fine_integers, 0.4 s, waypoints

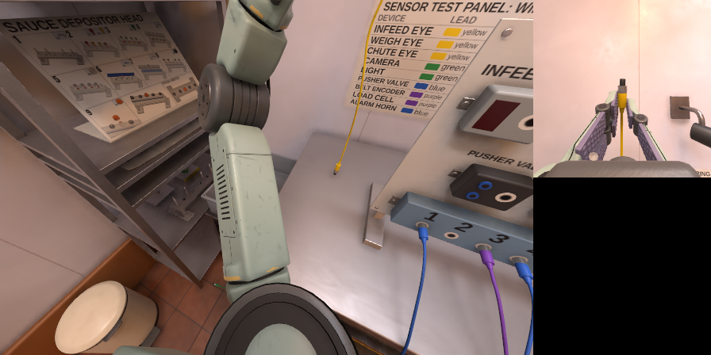R 698 -117 1603, 90 -22 39, -24 -97 1, 13. Base. Head 10 45. Camera 236 14 1314, 70 12 -71, 17 -99 0
69833,-11725,160290,16219,-1863,24400,1307,0,0,0,1732,7848

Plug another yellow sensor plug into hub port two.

70257,-11889,162230,15832,-1991,24709,0,-33,21,0,1719,7838
